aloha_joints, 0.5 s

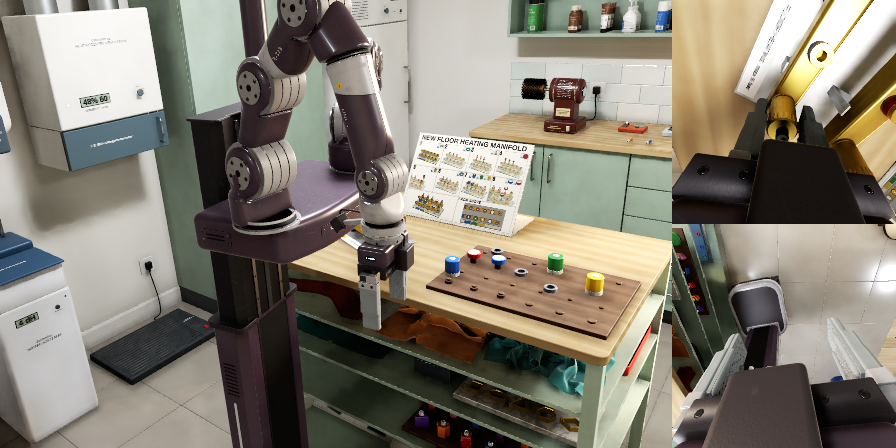R joints 13 18 13 131 0 18 -13, 329 -248 269, 0 0 -100, 0 -100 0, 94. L joints 109 32 55 82 -1 11 59, -51 504 96, -1 0 -100, 22 97 0, 37. Torso joints 906. Base. Camera 693 -1024 759, -46 81 -37, 88 48 -6
[1.906, 0.556, 0.958, 1.429, -0.026, 0.193, 1.035, 0.39, 0.220, 0.315, 0.222, 2.294, 0.001, 0.313, -0.221, 1.00, 0.906, 0.000, 0.000, 0.000]

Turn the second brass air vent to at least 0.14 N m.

[1.908, 0.553, 0.958, 1.437, -0.002, 0.182, 2.105, 0.39, 0.220, 0.315, 0.222, 2.293, 0.001, 0.313, -0.221, 1.00, 0.906, 0.000, 0.000, 0.000]
